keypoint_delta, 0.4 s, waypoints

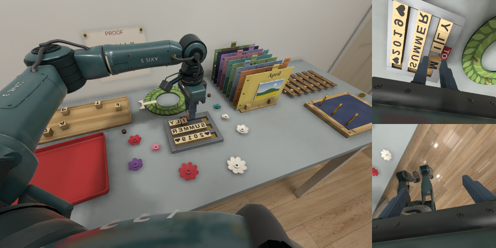R 354 104 92, 0 100 0, 93 0 -36, 110. L 15 377 425, 0 100 0, -36 0 93, 23. Base. Head 21 46. Camera 1239, 0 71 70, 100 0 0

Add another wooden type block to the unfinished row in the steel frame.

R500500500 L507502501507500495497499504 B500500500 E499500
